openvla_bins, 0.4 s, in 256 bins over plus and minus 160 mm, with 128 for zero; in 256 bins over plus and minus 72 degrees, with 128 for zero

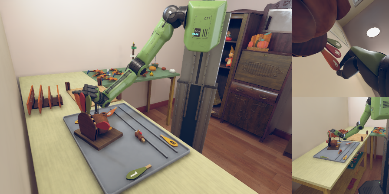R -306 -20 734, -71 -16 -69, 71 -22 -67, 0, tips 14 37 123, 16 56 125, 6 44 72, -10 40 64. Base. Camera 495, 6 -93 -37

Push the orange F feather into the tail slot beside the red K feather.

129 132 128 128 129 128 0 128 125 130 128 131 130 128 128 125 128 128 126 128 128 128
